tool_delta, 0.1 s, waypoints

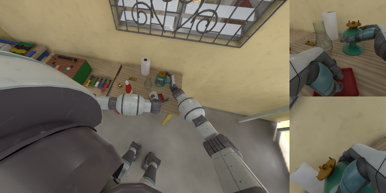R 160 750 596, -82 26 52, 54 1 84, 99, tips 21 -9 153, 30 111 155, 6 109 154. L 119 805 389, 37 91 18, 46 -1 -89, 4, tips 21 -46 153, 33 -71 154, 8 -71 154. Base. Camera 834, 0 89 45, 100 0 0

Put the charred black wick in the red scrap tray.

R500500500501501500486t502534504i501470498m500486498 L500500499501500498504t500503500i500498500m500498500 B501500500
